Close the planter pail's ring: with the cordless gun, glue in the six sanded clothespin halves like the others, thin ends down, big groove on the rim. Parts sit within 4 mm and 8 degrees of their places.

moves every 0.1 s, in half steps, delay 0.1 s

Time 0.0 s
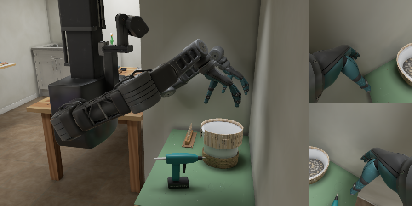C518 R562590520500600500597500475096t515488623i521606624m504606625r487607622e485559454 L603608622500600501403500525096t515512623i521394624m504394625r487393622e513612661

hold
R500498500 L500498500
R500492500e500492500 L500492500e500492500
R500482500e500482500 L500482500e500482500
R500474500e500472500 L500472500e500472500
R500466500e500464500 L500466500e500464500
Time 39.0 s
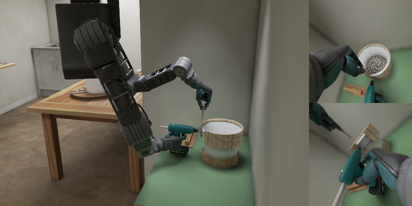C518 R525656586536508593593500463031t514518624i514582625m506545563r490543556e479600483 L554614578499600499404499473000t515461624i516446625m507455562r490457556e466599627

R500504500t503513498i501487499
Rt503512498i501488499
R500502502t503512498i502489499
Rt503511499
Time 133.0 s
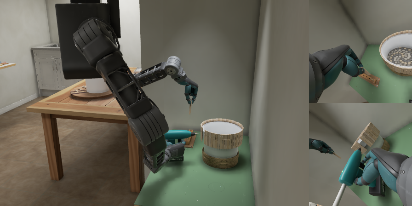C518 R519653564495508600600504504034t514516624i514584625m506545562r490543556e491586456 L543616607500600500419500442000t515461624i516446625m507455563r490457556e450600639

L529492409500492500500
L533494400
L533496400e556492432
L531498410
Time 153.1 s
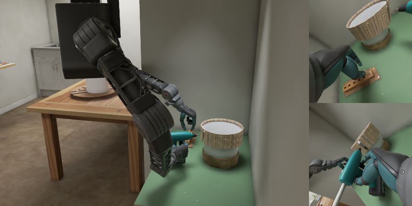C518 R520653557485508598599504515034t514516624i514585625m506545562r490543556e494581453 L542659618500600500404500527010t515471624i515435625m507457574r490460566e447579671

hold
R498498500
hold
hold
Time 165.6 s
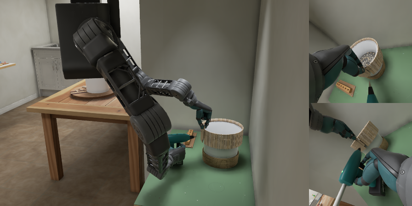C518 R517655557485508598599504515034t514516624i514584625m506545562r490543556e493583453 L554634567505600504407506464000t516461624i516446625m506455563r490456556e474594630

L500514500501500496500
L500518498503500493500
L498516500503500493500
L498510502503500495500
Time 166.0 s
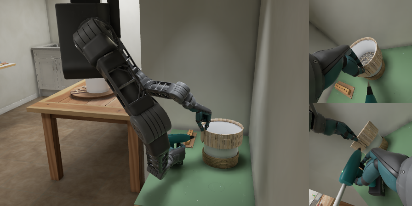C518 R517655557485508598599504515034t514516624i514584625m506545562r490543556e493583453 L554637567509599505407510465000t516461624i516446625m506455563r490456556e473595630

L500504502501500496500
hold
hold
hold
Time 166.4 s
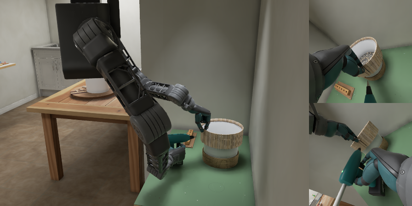C518 R517655557485508598599504515034t514516624i514584625m506545562r490543556e493583453 L554638568511599506407512465000t516461624i516446625m506455563r490456556e472595631

hold
hold
hold
hold
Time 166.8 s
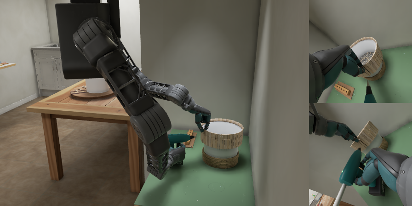C518 R517655557485508598599504515034t514516624i514584625m506545562r490543556e493583453 L554638568511599506407512465000t516461624i516446625m506455563r490456556e472595631

hold
L502500502
hold
hold
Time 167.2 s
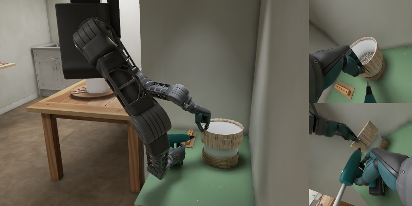C518 R517655557485508598599504515034t514516624i514584625m506545562r490543556e493583453 L554638568511599506407512465000t516461624i516446625m506455563r490456556e472595631

L500500500505500487500
L498502500509500474500
L496504499512500467500
L498504498512500467500t501487495i502514494
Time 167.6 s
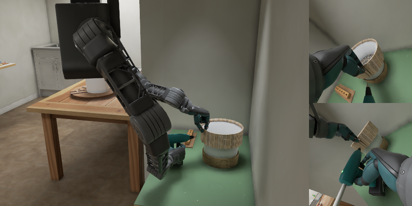C518 R517655557485508598599504515034t514516624i514584625m506545562r490543556e493583453 L554638568522597510409525466000t516461624i516446625m506455563r490456556e470596631

L502504502509500472500e495502503
L507502503506500480500
L507502505504500489500
hold
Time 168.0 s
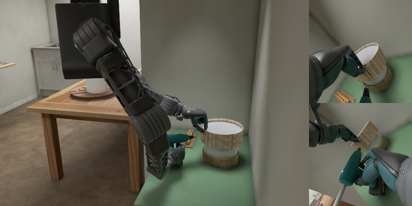C518 R517655557485508598599504515034t514516624i514584625m506545562r490543556e493583453 L554638568539591516415542468000t515462624i516446625m506455563r490456556e469596631

hold
hold
hold
hold
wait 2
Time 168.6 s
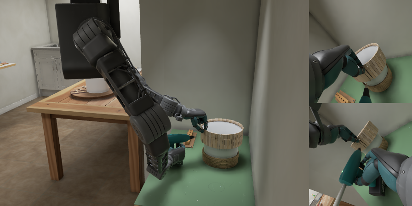C518 R517655557485508598599504515034t514516624i514584625m506545562r490543556e493583453 L554638568539591516415542468000t515462624i516446625m506455563r490456556e468596632

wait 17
Lt503485495i502512495
hold
hold
hold
hold
hold
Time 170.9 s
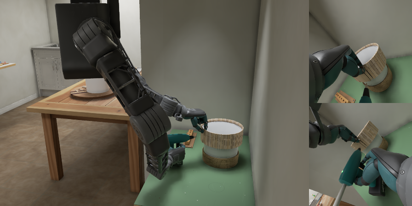C518 R517655557485508598599504515034t514516624i514584625m506545562r490543556e493583453 L554638568539591516415542468000t516462624i516446625m506455563r490456556e468596632

hold
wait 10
Rt504511499i501489500
hold
hold
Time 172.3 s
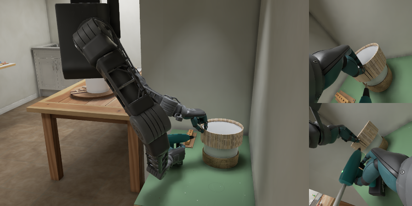C518 R517655557485508598599504515034t515516624i514584625m506545562r490543556e493583453 L554638568539591516415542469000t516462624i516446625m506455563r490456556e468596632

hold
hold
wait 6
L505500503
L500500502
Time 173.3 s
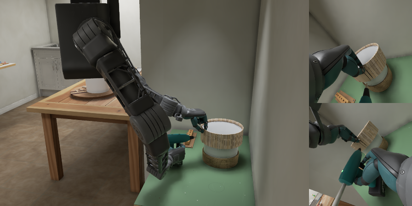C518 R517655557485508598599504515034t515516624i514585626m506545562r490543556e493583453 L554638568539591516415542468000t516462624i516446625m506455563r490456556e468596632

L498500500
L498498500
L498498500
hold
hold
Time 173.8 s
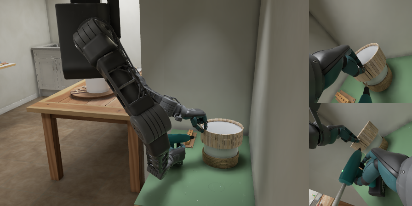C518 R517655557485508598599504515034t515516624i514585626m506545562r490543556e493583453 L553638568539590516415543468000t516460624i516444626m506455563r490456556e468597632

Lt502488496i503515494
hold
Rt502510499
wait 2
Lt500494498i500508497
Lt499500500i499500500
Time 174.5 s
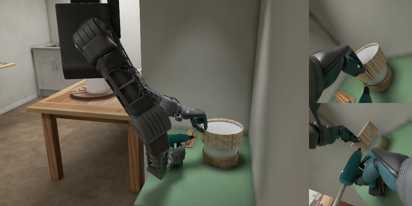C518 R517655557485508598599504515034t514516624i514584626m506545562r490543556e493583453 L553638568539590516415543468000t517460624i517444626m506455563r490456556e468597632

Lt500502500i500498500
Lt501504500i501496500
L500500500
Lt500502500
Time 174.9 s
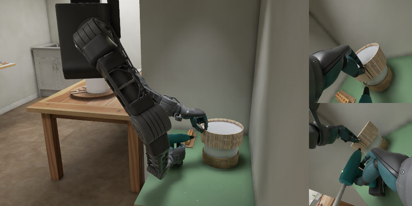C518 R517655557485508598599504515034t514516624i514584626m506545562r490543556e493583453 L553638568540590516415543468000t517463624i517441626m506455563r490456556e468597632

Lt499502500i499499500m500500502r500502504
Lm500501507r500503506
L500492500t499503501i499498500m500500505r500503507
L500476500t499503501i499499500m500500503r500501506
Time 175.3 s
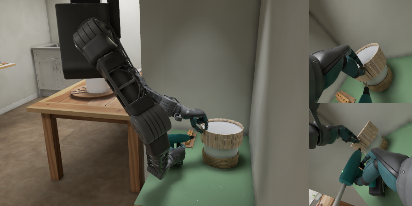C518 R517655557485508598599504515034t514516624i514584626m506545562r490543556e493583453 L553638568540590516415543468003t516465624i517439626m506456566r490459559e468597632

R501498494 L500464500m500501504r500500504
R500498482 L500458502
R500500467498502500500 L499456504497500505500t499503500i499497500m500500505r500500501e510492510
R500500457 L498458509495500513500m500500502r500500501
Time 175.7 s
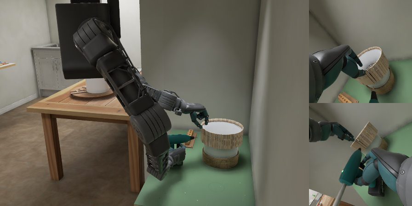C518 R517655555485509598599504515034t514516624i514584626m506545562r490543556e492582452 L553630568539591516415542468005t515468625i516438626m506457572r490460565e468596632

R501500445498502500500 L497458515492500520500m500499502
R503498434498502500500 L495456517491500526500
R506498427498504500500e497474464 L494452522488500531500
R509498425498504500500e497472466 L493450524489500535500
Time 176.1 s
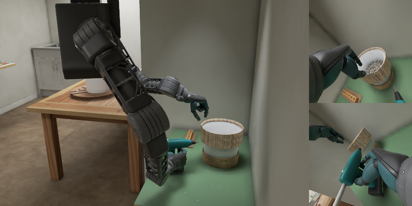C518 R517655542487510599599505513034t514516624i514584626m506545562r490543556e491579446 L551622571524596510410526466010t515471625i515435626m506456574r490460566e470595635

R509500425496504501500e495474466 L493450524489502535500
R508500427 L492450522486502533500
R505500436498502500500 L492454522486500531500
R505500442498502500500 L494458520489500529500
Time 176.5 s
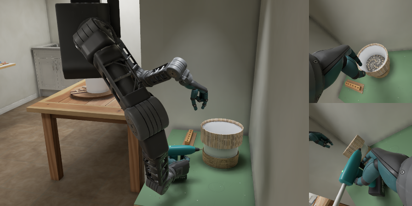C518 R519655527489512599599505510034t514516624i514584626m506545562r490543556e490573438 L549611575500600500406500465010t515471625i515435626m506456574r490460566e473592637

R502502451498502500500 L497468515493502524500
R502502461 L498478511495500517500
R502504477 L497488507498500509500
R502510487 L498494502499500504500
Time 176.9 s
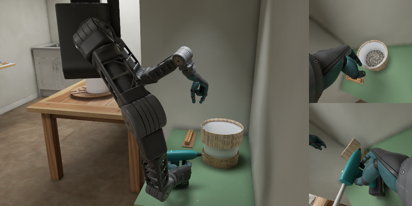C518 R519656518490513599599506509034t514516624i514584626m506545562r490543556e488570434 L547605578485599494407484466010t515471625i515435626m506456574r490460566e476591635

R501512496500502500500
R502514500
R502510500
hold
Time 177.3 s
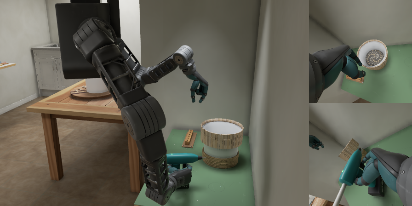C518 R519658517491513599599506508034t514516624i514584626m506545562r490543556e488572436 L547605578484598494408483466010t515471625i515435626m506456574r490460566e477591635

hold
R500500500
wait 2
R500500500t501505500i500495500
Rt500501500i499500500
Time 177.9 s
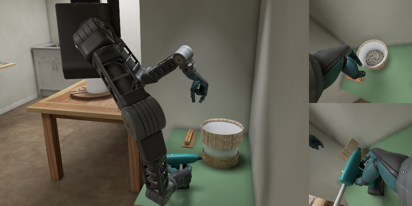C518 R519659517491513599600506508034t514515624i514584626m506545562r490543556e488573436 L547605578484599494408483466010t515471625i515435626m506456574r490460566e477591635

Rt500498500i500502500
Rt500497500i500504500
Rt501497500
Ri500502500
R500504500t501487500i500506500m500499504r500499504
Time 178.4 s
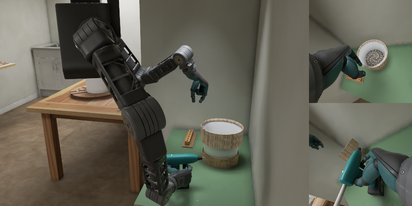C518 R519659517491513599599506508039t513512624i514588626m506545562r490543556e488573436 L547605578484599494408483466010t515471625i515435626m506456574r490460566e477591635

R500506500t502485500i501504500m500499506r500498506
R499508494t501488500m500501507r500498508
R501506484t501497500m500500506
R503502467t500501500i500501500m500500505r500500504
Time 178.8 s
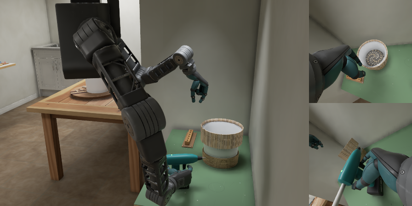C518 R519660516491513599599506508055t515499625i515593626m506544568r490541561e488573437 L547605578484599494408483466010t515471625i515435626m506456574r490460566e477591635

R505494454t500502500m500499504
R507488442
R507480435r500500501
R507468433
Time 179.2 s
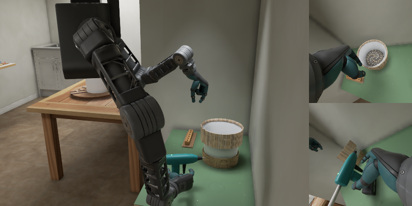C518 R520659507491514599599506508054t515500625i515594626m506543574r490541565e487571434 L547605578484599494408483466010t515471625i515435626m506456574r490460566e477591635

R504456440
R505454452
R504464469e497464476
R503480483
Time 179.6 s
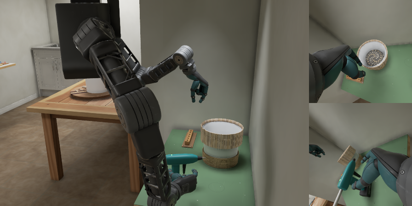C518 R521651495491514599599506508054t515500625i515594626m506543574r490541566e484562426 L547605578484599494408483466010t515471625i515435626m506456574r490460566e477591635

R501492494500500498500
R500498498
hold
hold
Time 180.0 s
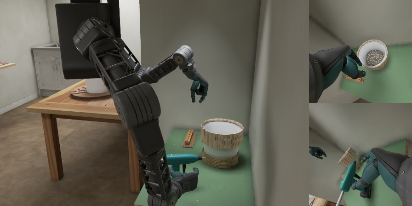C518 R522648493491514599600505508054t515500625i515594626m506543574r490541566e484559424 L547605578484599494408483466010t515471625i515435626m506456574r490460566e477591635

hold
hold
hold
hold
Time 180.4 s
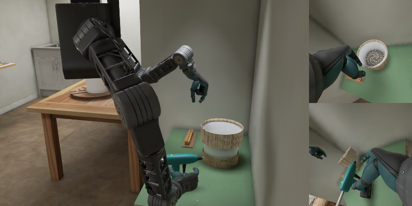C518 R522648493491514599600505508054t515500625i515594626m506543574r490541566e484559424 L547605578484599494408483466010t515471625i515435626m506456574r490460566e477591635

hold
hold
hold
hold
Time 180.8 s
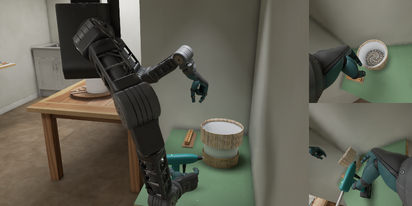C518 R522648493491514599600505508054t515500625i515594626m506543574r490541566e484559424 L547605578484599494408483466010t515471625i515435626m506456574r490460566e477591635

done
